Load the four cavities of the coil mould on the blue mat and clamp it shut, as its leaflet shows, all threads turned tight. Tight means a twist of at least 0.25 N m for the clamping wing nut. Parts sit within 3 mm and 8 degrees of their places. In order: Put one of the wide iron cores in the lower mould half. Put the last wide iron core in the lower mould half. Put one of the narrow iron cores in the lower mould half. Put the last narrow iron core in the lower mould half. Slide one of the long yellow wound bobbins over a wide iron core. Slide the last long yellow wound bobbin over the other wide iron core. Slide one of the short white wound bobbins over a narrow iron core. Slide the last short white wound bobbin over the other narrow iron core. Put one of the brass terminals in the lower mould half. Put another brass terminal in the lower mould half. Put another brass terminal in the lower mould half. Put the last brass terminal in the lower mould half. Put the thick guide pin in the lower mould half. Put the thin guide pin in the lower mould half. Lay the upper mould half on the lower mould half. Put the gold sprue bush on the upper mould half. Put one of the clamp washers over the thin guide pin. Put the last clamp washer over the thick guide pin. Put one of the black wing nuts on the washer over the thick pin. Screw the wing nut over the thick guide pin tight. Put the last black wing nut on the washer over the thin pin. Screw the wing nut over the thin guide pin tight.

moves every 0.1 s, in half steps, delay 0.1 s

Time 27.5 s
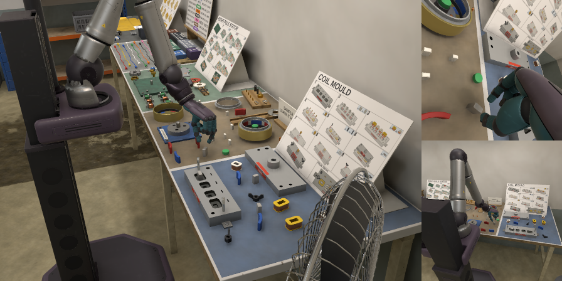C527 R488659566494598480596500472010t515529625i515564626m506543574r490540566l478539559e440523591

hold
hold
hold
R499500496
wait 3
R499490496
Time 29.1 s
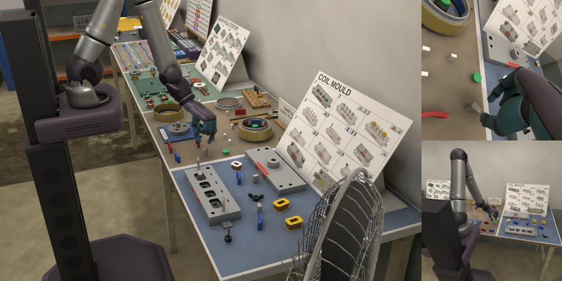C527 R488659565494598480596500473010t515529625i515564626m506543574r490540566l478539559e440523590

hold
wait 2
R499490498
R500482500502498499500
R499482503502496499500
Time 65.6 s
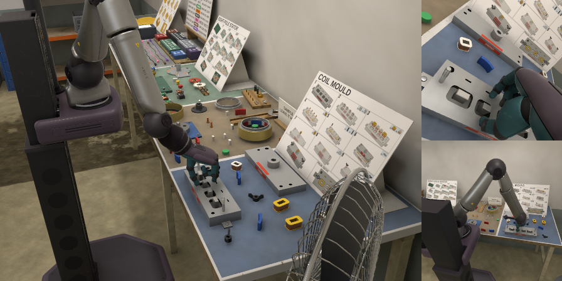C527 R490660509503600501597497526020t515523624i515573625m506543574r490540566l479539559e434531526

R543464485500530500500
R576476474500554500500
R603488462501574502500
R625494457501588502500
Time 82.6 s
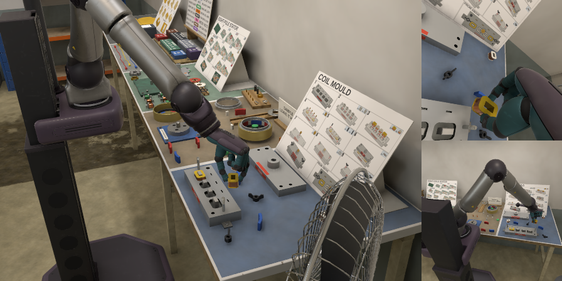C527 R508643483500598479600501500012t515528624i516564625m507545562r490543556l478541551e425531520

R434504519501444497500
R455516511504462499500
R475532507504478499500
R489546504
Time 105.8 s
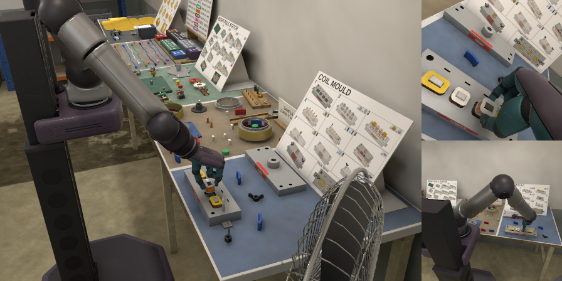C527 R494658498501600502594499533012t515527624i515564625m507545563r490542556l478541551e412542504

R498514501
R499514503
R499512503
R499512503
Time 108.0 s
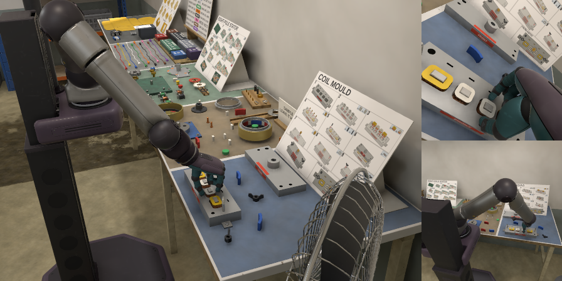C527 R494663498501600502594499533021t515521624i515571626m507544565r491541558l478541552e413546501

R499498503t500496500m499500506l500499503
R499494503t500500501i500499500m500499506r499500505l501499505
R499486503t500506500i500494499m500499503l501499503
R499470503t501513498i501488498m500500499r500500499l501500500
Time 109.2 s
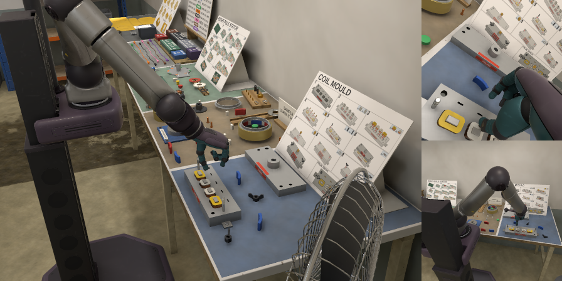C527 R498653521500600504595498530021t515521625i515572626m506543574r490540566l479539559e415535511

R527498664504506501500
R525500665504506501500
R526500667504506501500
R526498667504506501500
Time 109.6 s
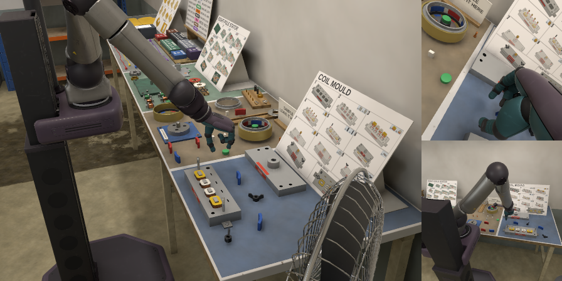C527 R503653544500600506596498528021t515521625i515572626m506543574r490540566l479539559e422533516

R525498665505506502500
R525498665505506502500e584498570
R525500665
R525500665504506501500
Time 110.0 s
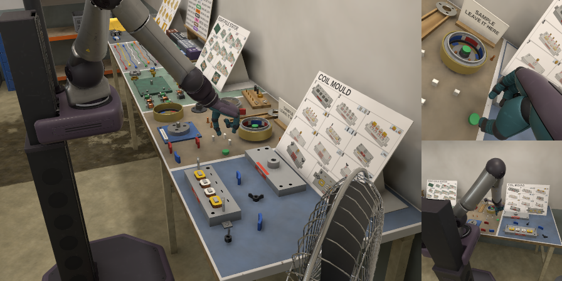C527 R508652571499600509597499524021t515521625i515572626m506543574r490540566l479539559e435532526

R525498665504506501500
R525498665504506501500e576512596
R525498665504506501500e571516600
R525498663504506501500e565522600
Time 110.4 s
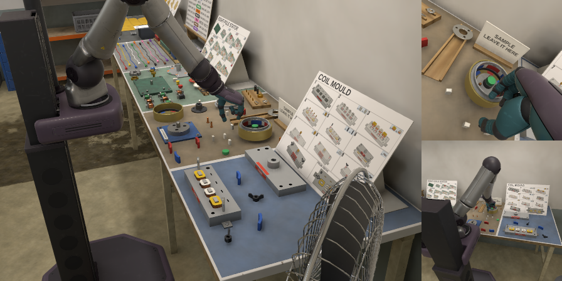C527 R513653598499599511598499521021t515521625i515572626m506543574r490540566l479539559e449533540

R525498663504506501500e561526602
R527498662504506501500e557532603
R527498664505506502500e554538602
R525498665505506502500e549546599
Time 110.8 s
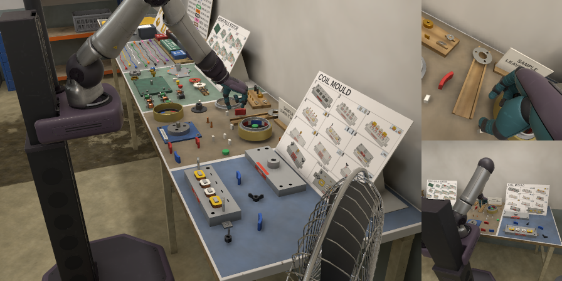C527 R518653625498599513598500518021t515521625i515572626m506543574r490540566l479539559e459537557

R525498665505506502500e547552598
R525498663504506501500e543558599
R527498662504506501500
R527498662504506501500
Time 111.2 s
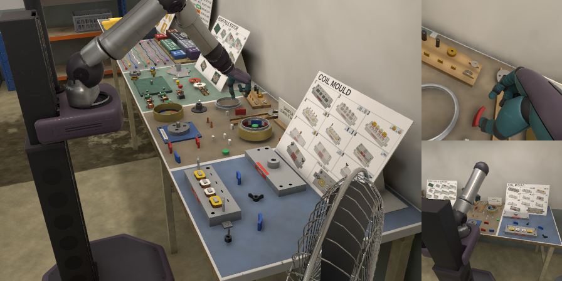C527 R523653655497599516599501514021t515521625i515572626m506543574r490540566l479539559e469547577

R527498662504506501500
R525498663504504501500
R525498658506504500500
R523502645504504501500
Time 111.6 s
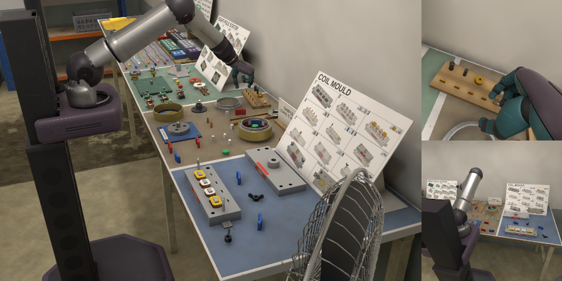C527 R528653679496598518599502511021t515521625i515572626m506543574r490540566l479539559e472556590

R521508622504504501500
R514520588504504501500
R509530556
R505532526
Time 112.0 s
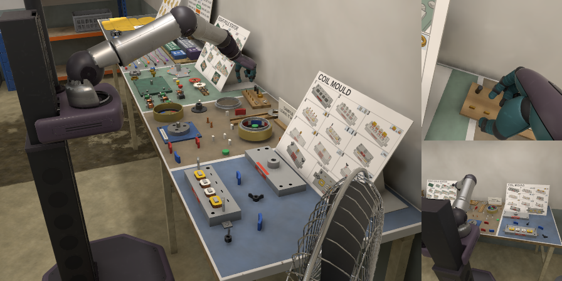C527 R531656700496598520600503509021t515521625i515572626m506543574r490540566l479539559e472572608

R501526510
hold
R499506498
hold
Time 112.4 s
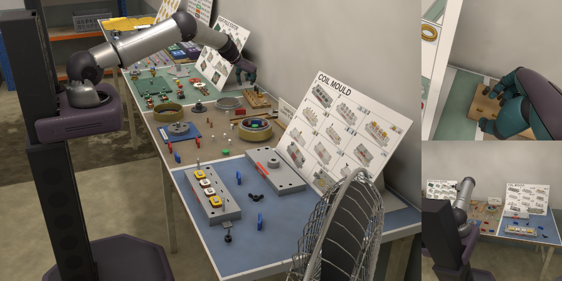C527 R532659701496598520600502509021t515521625i515572626m506543574r490540566l479539559e472575610

hold
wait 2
R498496494
hold
hold
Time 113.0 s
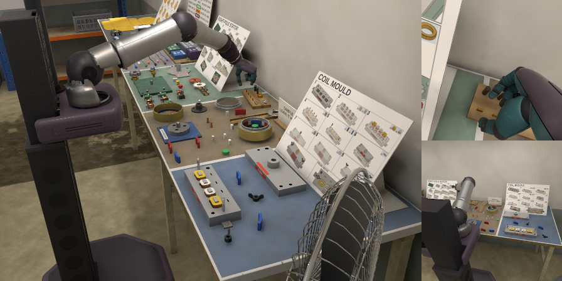C527 R532659701496598521600502509021t515521625i515572626m506543574r490540566l479539559e472575610

hold
hold
Rt500507500i500488500
hold
Rt500507500i500493500
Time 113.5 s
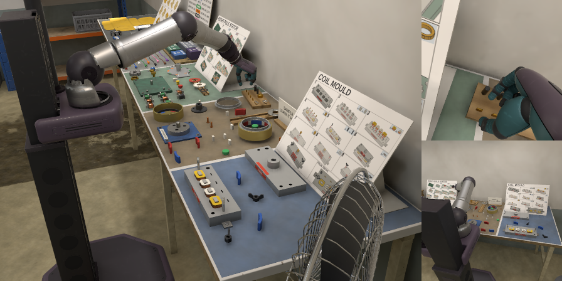C527 R532659701496598521600502509012t515526625i515563626m506543574r490540566l479539559e472575610

Rt500506500i500497500
Rt500505500i500499500
Rt500503499i500495499
R500502500t500502500i500499500
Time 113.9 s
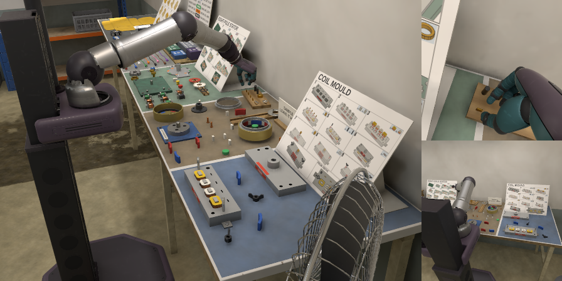C527 R532659701496598521600502509005t515532625i516561626m506543574r490540566l479539559e472575610

R501510502t500501500
R499522504i500502500
R499534503
R498538501
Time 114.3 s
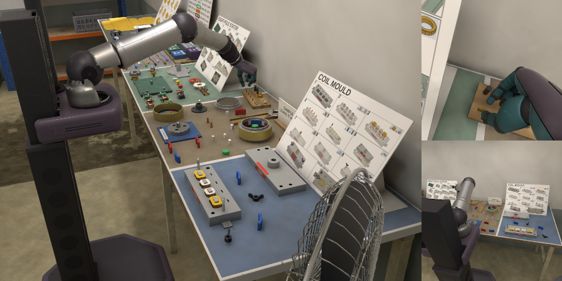C527 R532662702496598521600502509004t515533625i516560625m506543574r490540566l479539559e472577611

R499534498
R499522498
R499512496
hold
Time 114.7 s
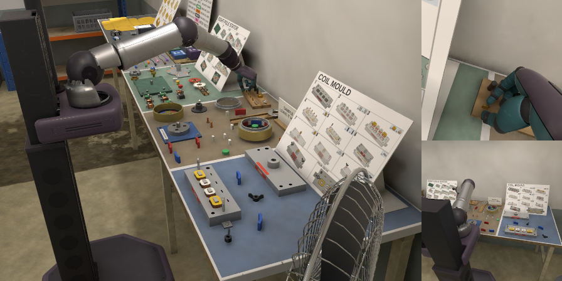C527 R532667702496598521600502509004t515533625i516560625m506543574r490540566l479539559e472580612

hold
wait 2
Rt500506500i500496500
R499498498
Rt500501499i500495500
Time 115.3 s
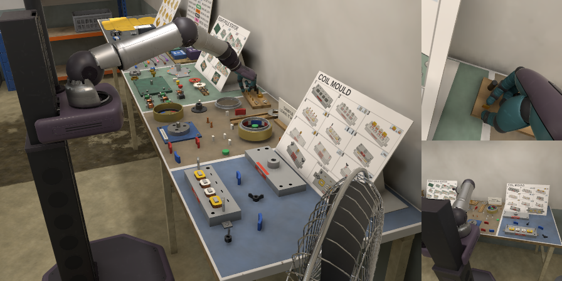C527 R532667702496598521600502509003t515534625i516559626m506543574r490540566l479539559e472580612

Rt500500499i501495500
Ri501495500
Rt500504499i500497499
Rt501510497i501494497m500500499r500500499l500501499
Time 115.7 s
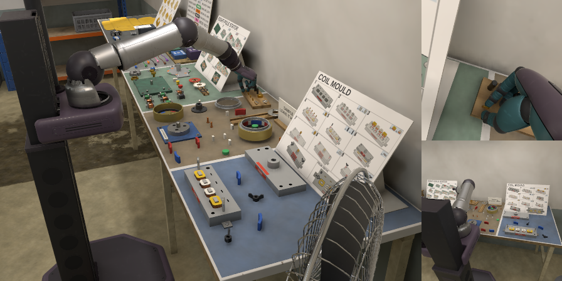C527 R532667702496598521600502509001t515533625i517554626m506543574r490540566l479539559e472580612

Rt501510497i501494497m500500497r500500497l501501498
Rt500509498i501493497l501500497
Rt500508498i501492497m500500497r500500497l501500497
Rt500506498i501493497m500500497r500500497
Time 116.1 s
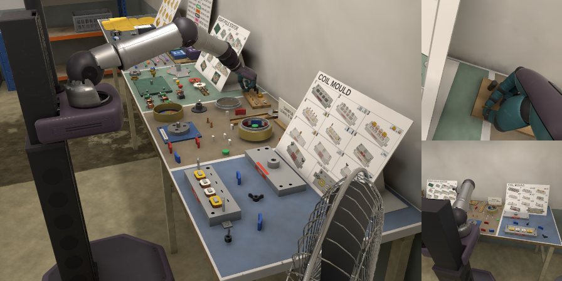C527 R532667702496598521600502509000t515539624i517553625m506543572r490540564l479539557e472580612

Rt501502499i501496498m500500497r500500497l500500498
R499496496i501496499m500500497r500500497l500500498
R499494496m500500497r500501498l500501498
R499490496
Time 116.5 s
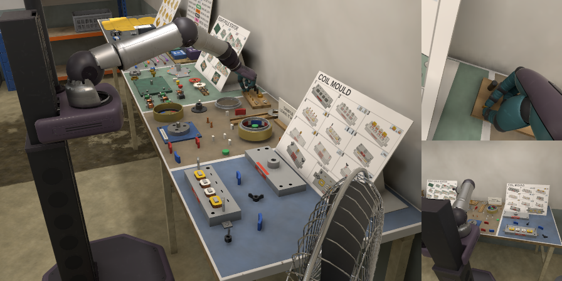C527 R532667702496598521600502509000t515538623i517553625m506544567r490540560l479540554e472580612

R499486498
R499484498
R499486498
R499488496
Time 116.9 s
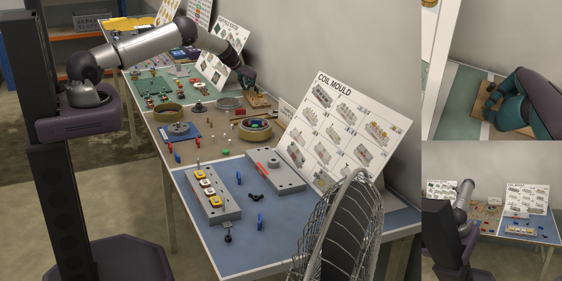C527 R532665702496598521600502509000t516538624i517552625m506543566r490541559l479540553e472579612

hold
hold
hold
R497488499
R499476496
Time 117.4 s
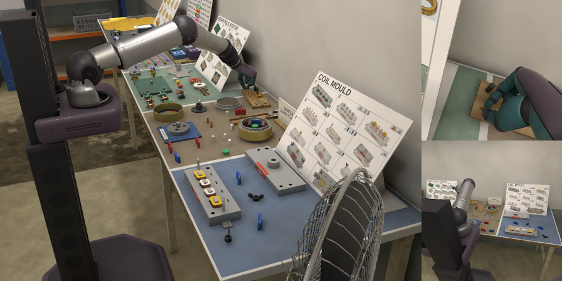C527 R532664702496598521600502509000t516538624i517552625m506543566r490541559l479540553e472578611

R497454491
R496440476
R489442451499500498500
R483454421497498497500
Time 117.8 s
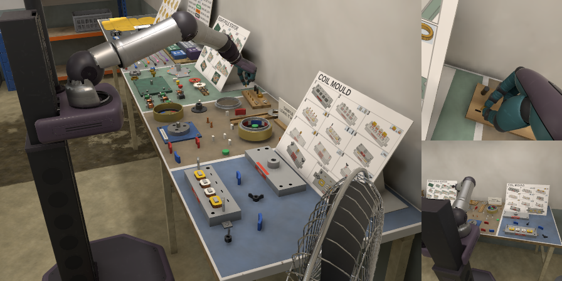C527 R531656699497598521600502509000t516538624i517552625m506543566r490541559l479540553e472572607

R477474385495496498500
R472486359495496498500
R467494344495496498500t500504499m500501500r500501499
R464498337494496496500t500505499i500495498m500501499
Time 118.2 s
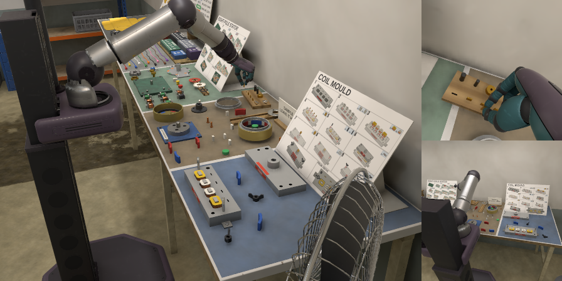C527 R527653679498598518599500511000t516538624i517552625m506544566r490541559l479540553e472558593

R464498337494494496500t501506498i501494497m500501498r500501498l500501499
R466500334494494496500t501507498i501492497
R466500334495496498500t501509497i501492497m500500498r499501498l500501498
R466500334495496498500t501507498i501493497
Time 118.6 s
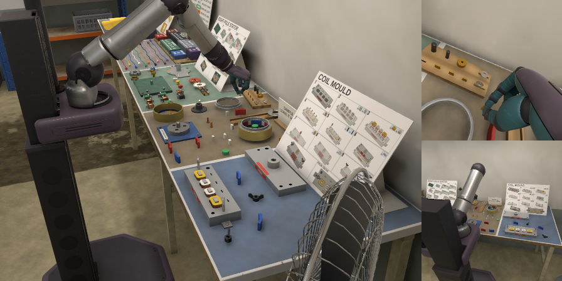C527 R522653656501599516599497513000t515539623i517552625m506545565r490542558l479541552e469547581

R464500337495496498500t501506499i501494498e460450404
R464500337494494496500t501507498i501493497m500500499e458458398
R464500337494494496500t501508497i502491497e457466394
R464500337494494496500t501507498i502492497r500501499e452470394
